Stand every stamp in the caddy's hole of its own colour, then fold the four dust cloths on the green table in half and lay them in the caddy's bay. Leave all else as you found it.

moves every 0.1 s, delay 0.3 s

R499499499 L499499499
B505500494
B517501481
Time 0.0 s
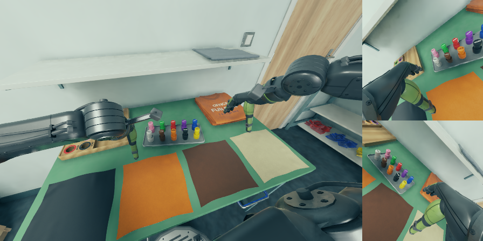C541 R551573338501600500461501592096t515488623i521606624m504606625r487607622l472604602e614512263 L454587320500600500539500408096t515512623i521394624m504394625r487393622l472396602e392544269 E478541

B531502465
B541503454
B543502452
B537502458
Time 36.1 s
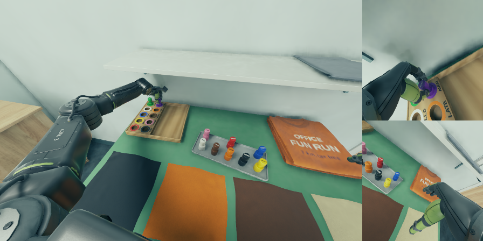C542 R610571279500600499530501595096t515488623i521606624m504606625r487607622l472604602e609512180 L458611424503598520487521403022t515474624i524437625m507436626r490457556l478458551e419561324 E518542

Lt500505500i499491500m500492500r500503504l501502506
Lm500498500r500501506l500501504
hold
Lr500499503l500500502
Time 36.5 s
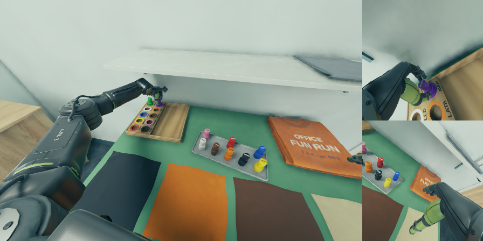C542 R610571279500600499530501595096t515488623i521606624m504606625r487607622l472604602e609512180 L458611424503598520487521403045t515483624i524424625m507424626r490459559l478460553e419561324 E518542

L500496499501500500500r500500502
L500493499502500500500r500500502
L499489499502499500500l501500501
L499486498503499499500
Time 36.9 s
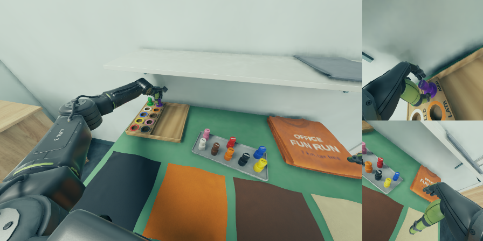C542 R610571279500600499530501595096t515488623i521606624m504606625r487607622l472604602e609512180 L458611424503598520487521403045t515483624i523423625m507423626r490460564l478460558e419561324 E518542

L500484498504500499500
L499484499504500500500l500500501
L499488499
L500494499
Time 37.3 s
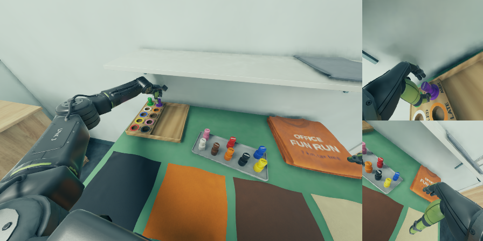C542 R610571279500600499530501595096t515488623i521606624m504606625r487607622l472604602e609512180 L458606424503597524488525404045t515483624i523423625m507423626r490460566l479461559e416559323 E518542

hold
hold
L502499496501501499500
L511499483501504499500
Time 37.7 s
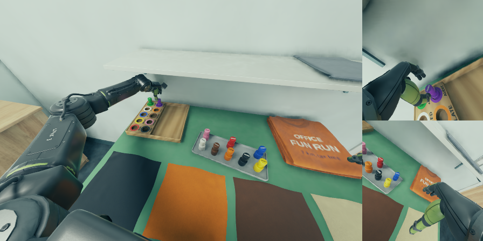C542 R610571279500600499530501595096t515488623i521606624m504606625r487607622l472604602e609512180 L458603424503596527488527404045t515483624i523423625m507423626r490460566l479461560e415558322 E518542

L520499470500506500500
L524498464500507500500
L525498462500507500500
L526499463499507500500e488497493
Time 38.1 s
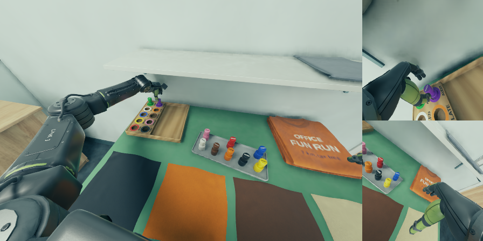C542 R610571279500600499530501595096t515488623i521606624m504606625r487607622l472604602e609512179 L462603420505596528485528405045t515483624i523423625m507423626r490460566l479461560e411559320 E518542

L526499463499508500500e491495495
L525498463500508500500
L526499463500508500500
L526499463499507500500
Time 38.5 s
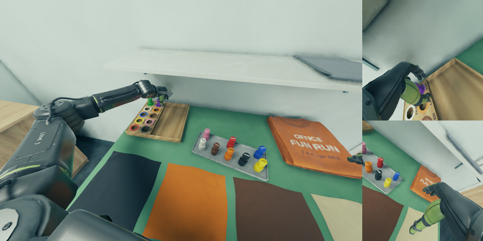C542 R609571279500600499530501595096t515488623i521606624m504606625r487607622l472604602e609512180 L473602404507596527475528407045t515483624i523423625m507423626r490460566l479461560e406558317 E518542

L526498464499507500500
L526498464499508500500
L525497464499508500500
L525496464499507500500e504496503
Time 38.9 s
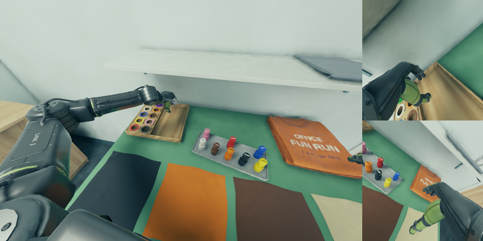C542 R610571279500600499530501595096t515488623i521606624m504606625r487607622l472604602e609512180 L485602388510596526465528411045t515483624i523423625m507423626r490460566l479461560e405559317 E518542

L525496464499507501500
L525496464499508501500
L526496464499508500500
L526496463499507500500
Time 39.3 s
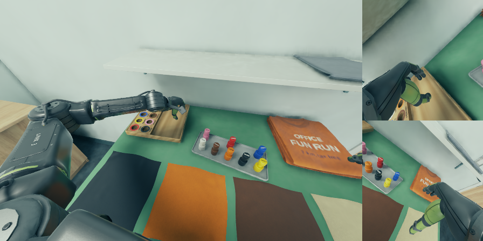C542 R610571279500600499530501595096t515488623i521606624m504606625r487607622l472604602e609512180 L497600373513596524455527415045t515483624i523423625m507423626r490460566l479461560e407558318 E518542

L525496463499507501500
L525496465499507501500
L524496466499507500500e517498508
Re500499500 L522497468499507500500e518497508
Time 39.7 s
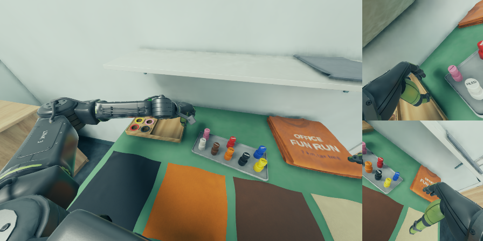C542 R610571279500600499530501595096t515488623i521606624m504606625r487607622l472604602e609512180 L508599357514597522446526420045t515483624i523423625m507423626r490460566l479461560e412558321 E518542

L519500472499506500500e518499507
L513507480499504500500
L509510487500503500500
L504517494
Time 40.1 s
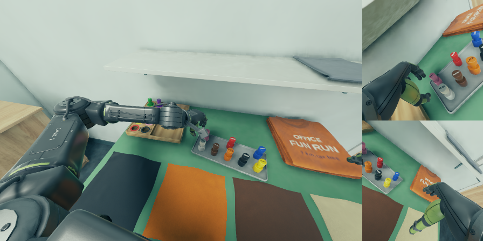C542 R610572279500600499530501595096t515488623i521606624m504606625r487607622l472604602e609512180 L519598343516597519437525426045t515483624i523423625m507423626r490460566l479461560e420558324 E518542

L500519498
L499517500
L499514500
L499511500
